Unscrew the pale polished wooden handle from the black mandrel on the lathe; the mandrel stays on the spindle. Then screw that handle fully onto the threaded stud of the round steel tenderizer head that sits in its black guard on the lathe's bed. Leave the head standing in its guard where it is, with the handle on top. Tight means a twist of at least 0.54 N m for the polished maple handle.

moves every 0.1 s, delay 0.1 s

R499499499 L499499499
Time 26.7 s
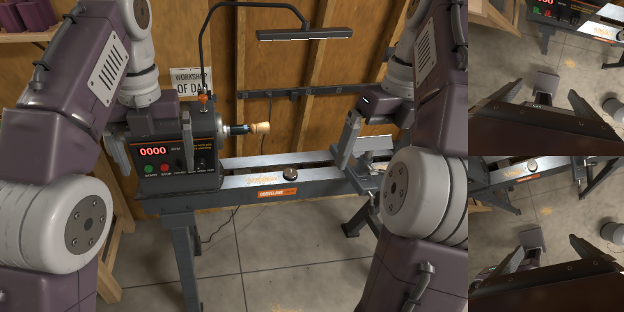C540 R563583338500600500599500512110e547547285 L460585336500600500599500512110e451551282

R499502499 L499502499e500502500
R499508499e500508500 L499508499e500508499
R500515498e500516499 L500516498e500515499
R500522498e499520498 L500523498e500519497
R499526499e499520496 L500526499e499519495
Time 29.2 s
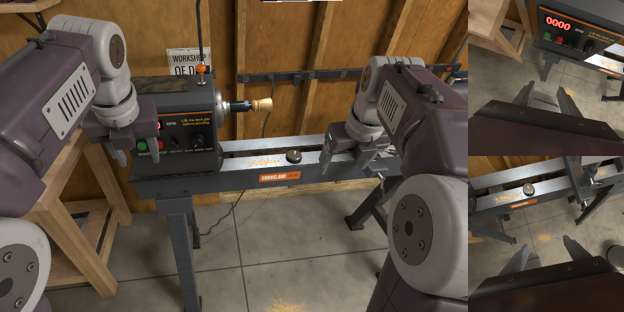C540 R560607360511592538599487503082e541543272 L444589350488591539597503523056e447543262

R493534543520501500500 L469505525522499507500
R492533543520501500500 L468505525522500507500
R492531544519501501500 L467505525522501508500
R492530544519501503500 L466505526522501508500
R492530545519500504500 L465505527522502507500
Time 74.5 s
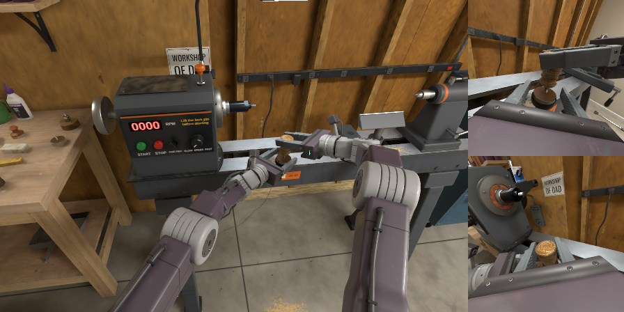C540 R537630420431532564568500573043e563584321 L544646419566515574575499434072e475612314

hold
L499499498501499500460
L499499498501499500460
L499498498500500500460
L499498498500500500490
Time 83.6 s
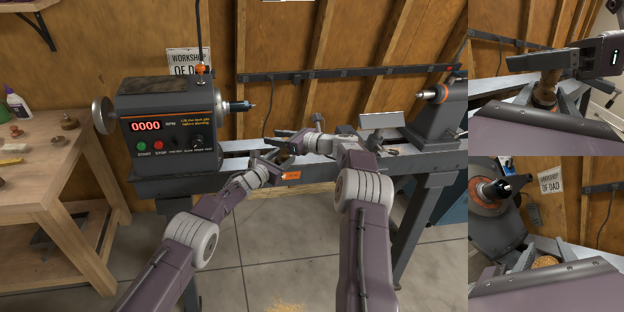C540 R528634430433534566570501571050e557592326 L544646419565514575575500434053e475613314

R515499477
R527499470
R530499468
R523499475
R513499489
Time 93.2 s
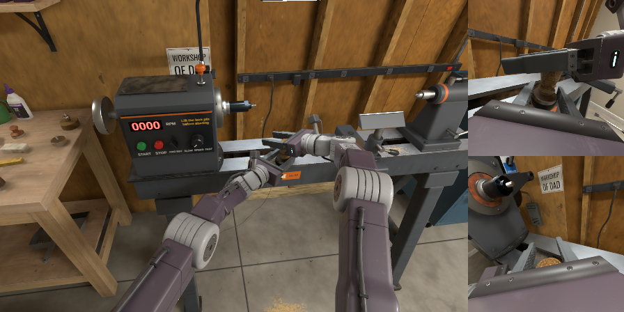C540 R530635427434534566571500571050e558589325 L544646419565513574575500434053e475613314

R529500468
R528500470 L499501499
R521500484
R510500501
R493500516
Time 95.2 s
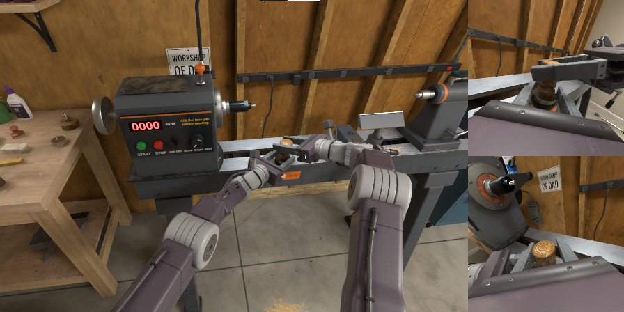C540 R532636428433535566570500571050e560590324 L544646419565514575575499434053e475613314

R478499514
R488498497
R505498482
R521499473
R529500468
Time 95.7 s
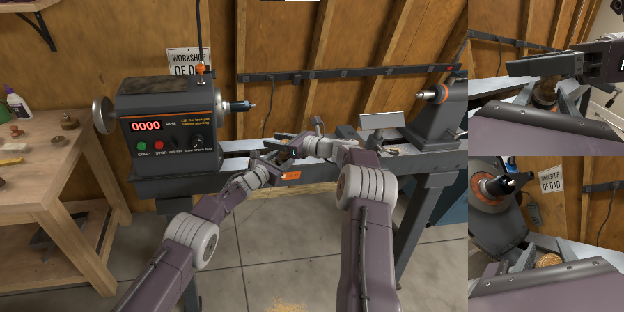C540 R534636423434534566571500571050e559587323 L544646419565514574575500434053e475613314

R529499470
R521500484
R511500501
R493500516
R477499525
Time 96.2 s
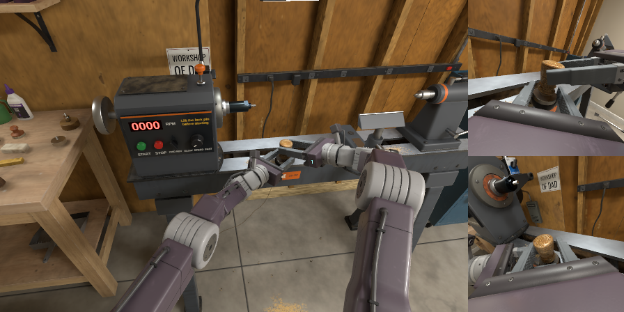C540 R538636422433535566570500571051e563586321 L544646419565514575575499434053e475613314

R469499530
R469499528
R477499514
R488499497
R506498482
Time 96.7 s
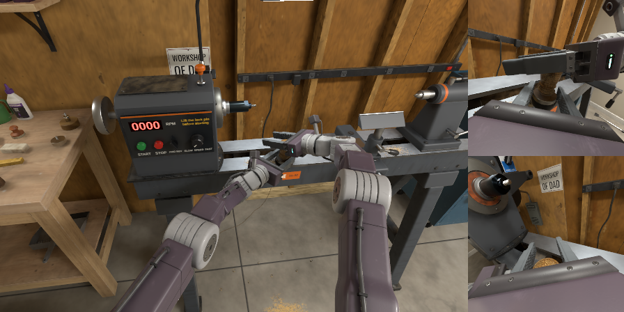C540 R528636429434535566571500571051e557592326 L544646419565513574575500434053e475613314

R522498473
R529499468
R528499470
R521500485
R511501501
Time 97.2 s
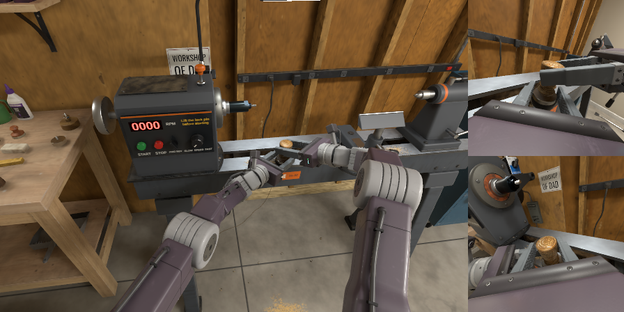C540 R541636418433534566571500571050e563583320 L544647419565514574575500434053e475613314

R493500516
R477499525
R469499530
R470499528
R477499514
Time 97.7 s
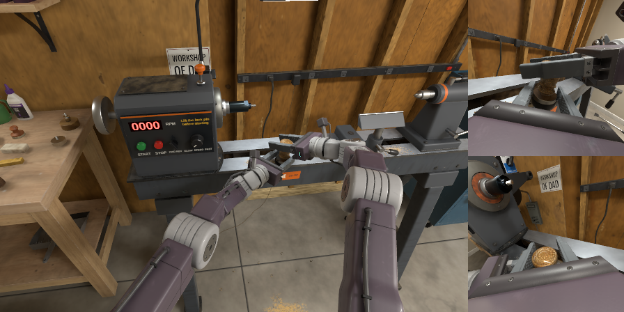C540 R530636430433535566570500571050e559593326 L544646419565513575575500434054e475613314

R488499498
R506498482
R521499473
R529500468
R529499470
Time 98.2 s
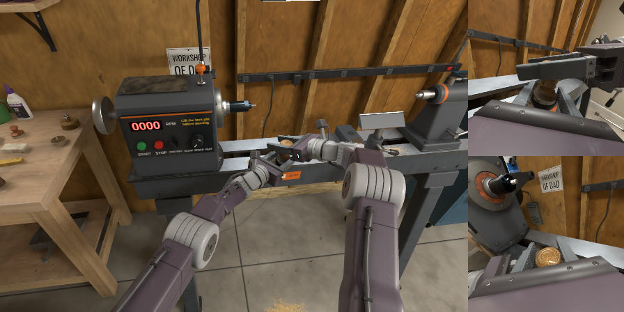C540 R535636421434534566571500571050e561585322 L544647419565514574575500434054e475613314

R521499484
R510500502
R491500518
R477499524
R476499515
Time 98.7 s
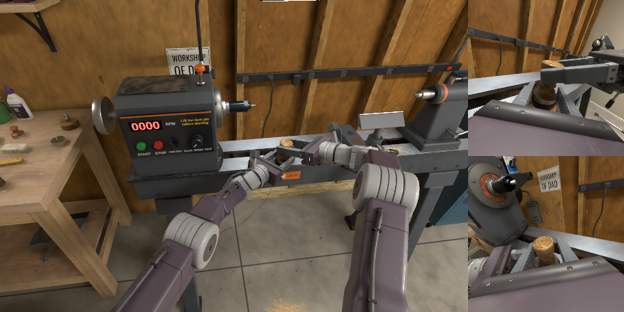C540 R535636424433535566570500571050e562588323 L544647419565514575575500434054e475613314

R487499498
R507498481
R521499473
R520499481
R510499494
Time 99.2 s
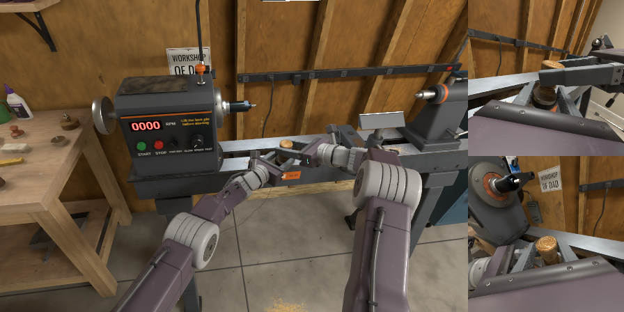C540 R540636417434534566571500571050e563582320 L544647419565514574575500434054e475613314

R502499501
hold
hold
hold
R494496505498501498504
R488494512495501495500
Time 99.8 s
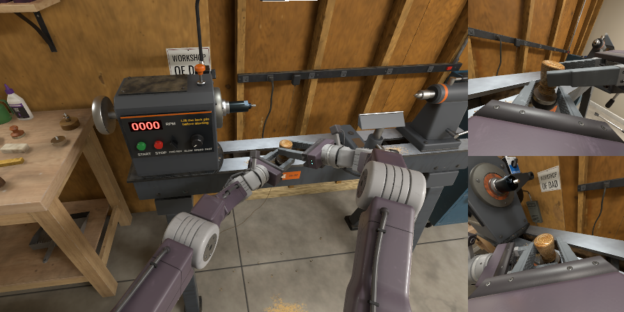C540 R540636418434536566571500571051e563583320 L544647419565514574575500434053e475613314

R482501517491502491500
R480510519489502489500
R480515520491503490500
R483516519493503492500
R487512514496503496500
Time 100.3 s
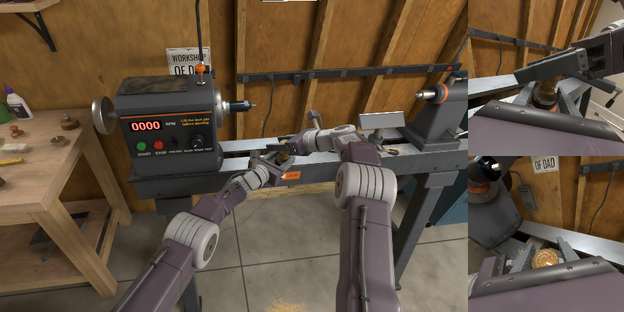C540 R530642429444557560573500568054e555590326 L544647419565514574575499434053e475613314

R491508509499502499460
R495504504500501500460
R498501500500500500460
R499500499500500500490
R499501500500501500490
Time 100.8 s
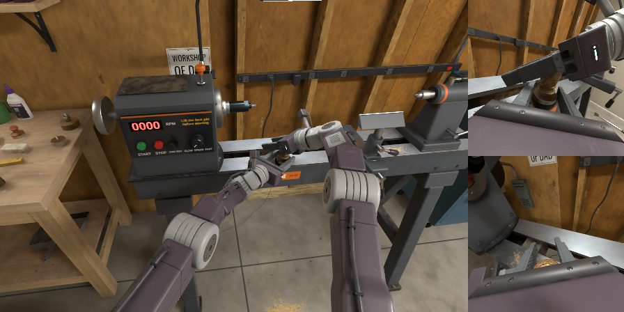C540 R529643431445557561574500567043e553594328 L544647419565514574575499434053e475614314

R499502503500503500490 L500501497
R500503506500507500500 L501501497
R504504510501514501500
R508505513501521501500 L501502496
R512506514500527500500
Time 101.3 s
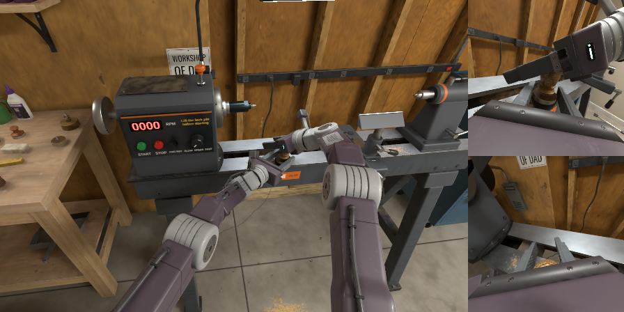C540 R531643434457557570585500553043e550587326 L543647420566513574575499434054e475614315

R514506512500527500500
R510504507501519501500 L503503497
R505503503
hold
hold
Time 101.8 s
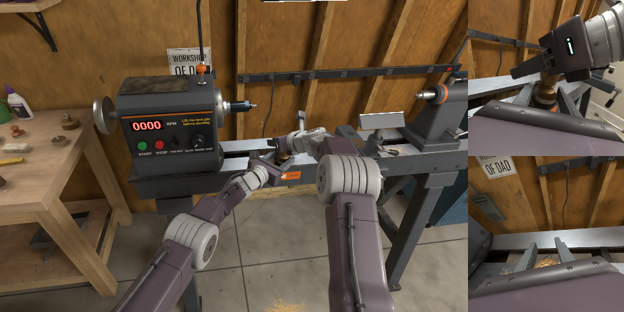C540 R536643436475557578595499531043e546581324 L544646419566513574575500434053e475614315

R500503502500502501510
R500503501500502501509
hold
L503502497
hold
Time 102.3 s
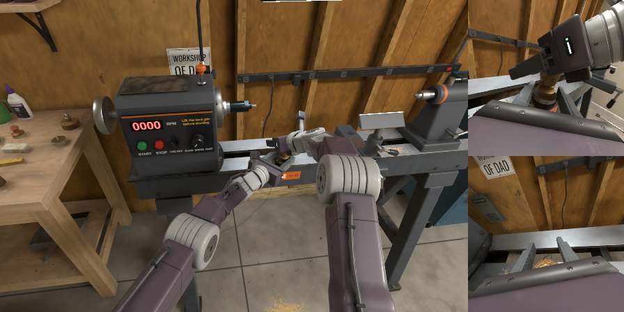C540 R536643436476558578595499530052e546580324 L544647420565513575576500435053e476614315

R498501497499497500500
R496500493497492499500
R494501492495487498500
R493502492495485498500
R494504495496489499500
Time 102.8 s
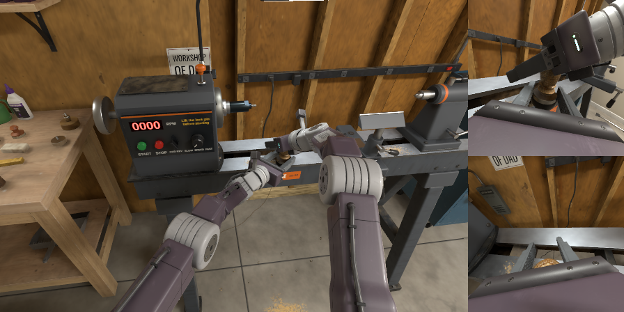C540 R534644433465563569589499545052e548584325 L544647419565513575576500435053e476613314

R497503499
hold
hold
hold
R499500499500500500460
R499500499500500500460
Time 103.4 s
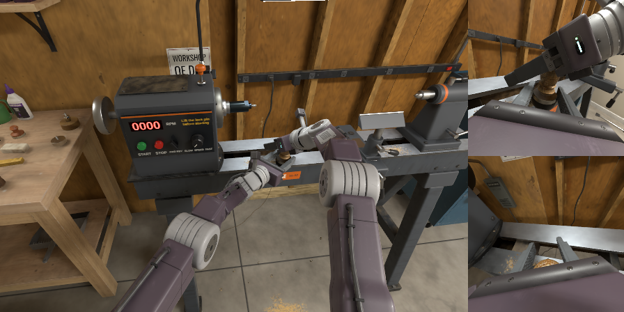C540 R533645433463564567587500548052e549586326 L544647419565513575576500435053e476613314

R499500500501500500460
R499500500501500500460
R499500500500500500490
R499500500500500500490
R499502501501500500490
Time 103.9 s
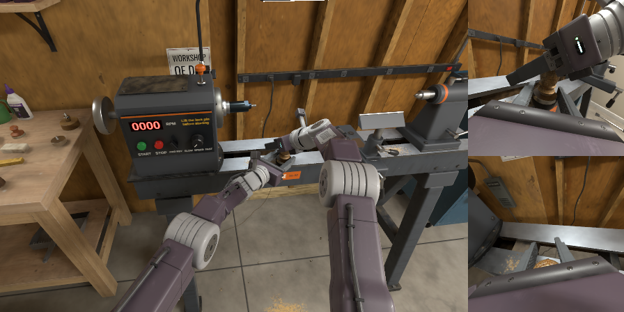C540 R533645433463565567587501548043e549586326 L544647419565514575576500434053e476613314

R498506503501501500500
R499510505501504500500
R501512508501509500500
R505513510501514500500
R507512511502517501500
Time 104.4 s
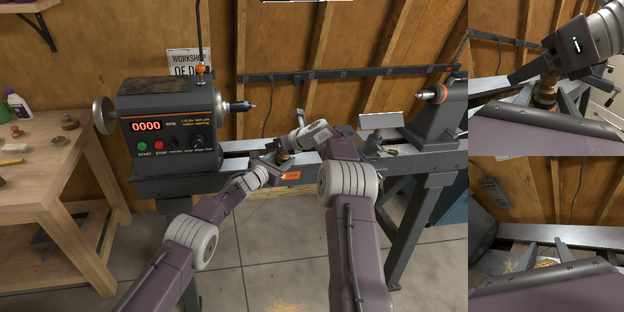C540 R535646434472566570593499538043e547585326 L544647420566513574575500434054e475615315

R506509510502515501500
R503504506
R500501504
hold
R499501503
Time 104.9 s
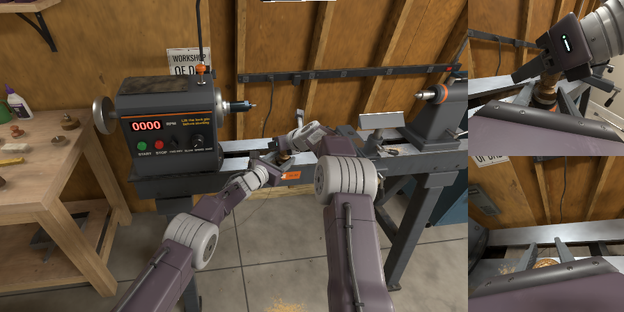C540 R537645434478565573596499530043e546582324 L544647419566513574575500433053e475614315

hold
hold
R499500501501501500500 L500500499499500500500
R499499499 L500499498500501500512
R499499499500500500500 L499498498
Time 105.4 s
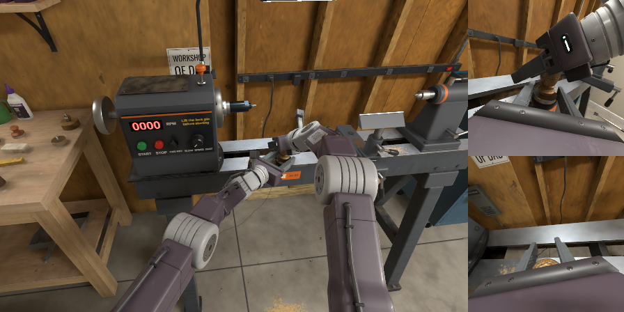C540 R537645434478565573596499529043e545581324 L544647419566513574574500433053e475613314

hold
hold
hold
L494497492498500501500
L487496485497499502500
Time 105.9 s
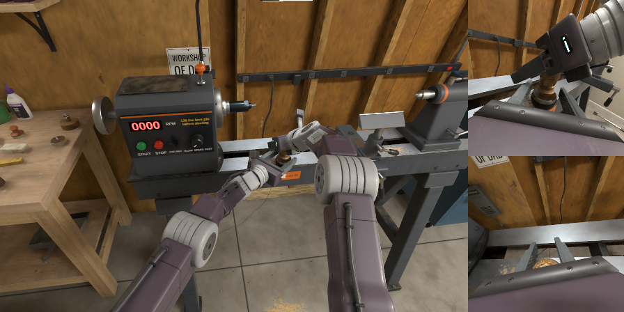C540 R537645434478565573596499529043e545581323 L543646417566515573574500433065e474610314

L479491476496499504500
L474487470494499505510
R501498499 L472482468493500505500
R504497501 L474480470494500505500
R510496504 L479482476495500504500
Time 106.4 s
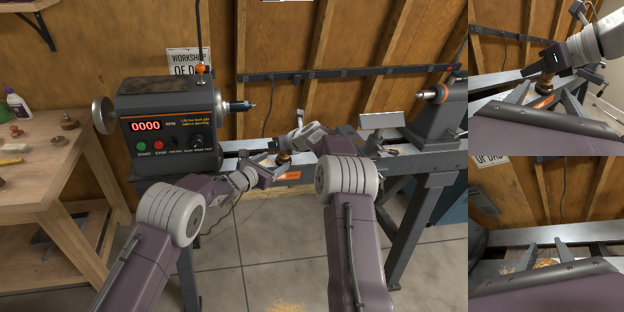C540 R538645435478565573595499530043e546582324 L530639403563528572575499434075e469581308

R515497505 L486485482497500503500
R518497507 L492491490498500502500
R518498507
R514499505
R509500502
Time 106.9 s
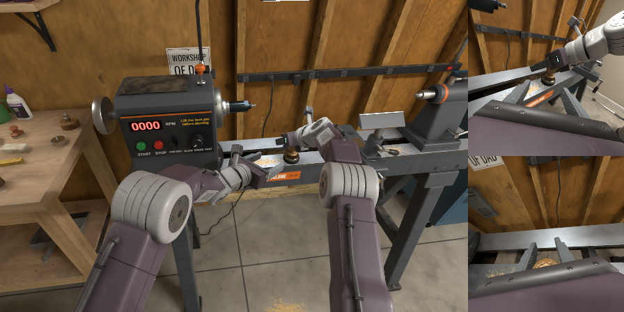C540 R546645439478565573595500530043e550590326 L527636399562531572576499435075e467574304

R503499500
hold
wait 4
R500499497
hold
hold
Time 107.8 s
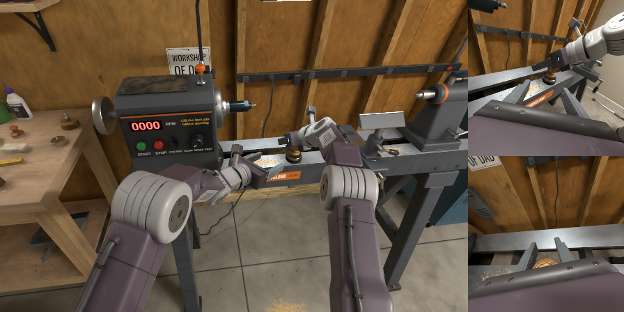C540 R547645439478565573596499529043e551591327 L527636399562531572575499434075e467574304

R499499497
hold
hold
R499499498500500500527
hold
hold
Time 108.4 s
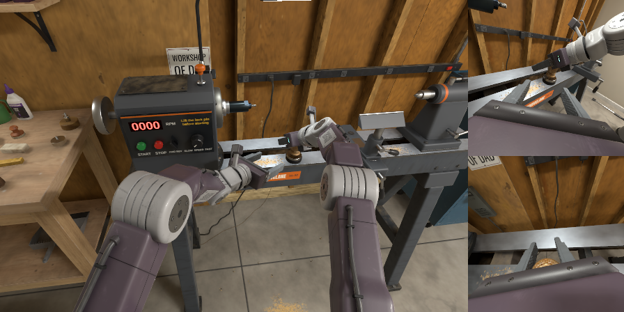C540 R547645439478565573595499530060e551591327 L527636400562531572575499434075e467574304

hold
hold
R500495494
R502489487
R505481479
R508474471
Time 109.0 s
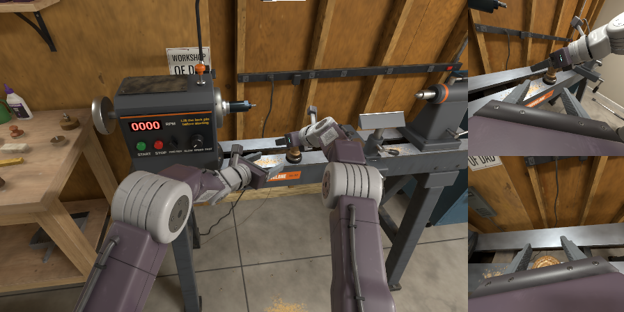C540 R548643436478565573596499530070e551582323 L527636399563531572575499434075e467574304

R509470467
R509470466
R509471466
R508471466
R507474470
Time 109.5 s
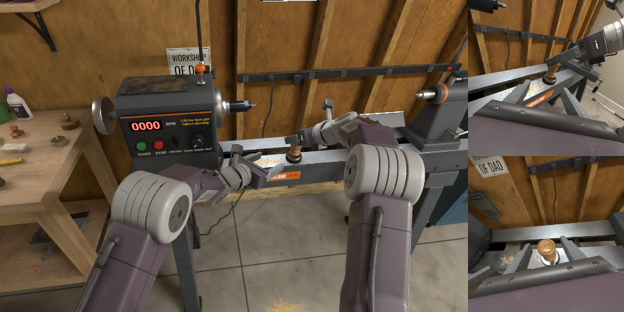C540 R553628420478564573596499529070e552563309 L527636400563531572575499434075e467574304

R505479476
R503487485
hold
hold
hold
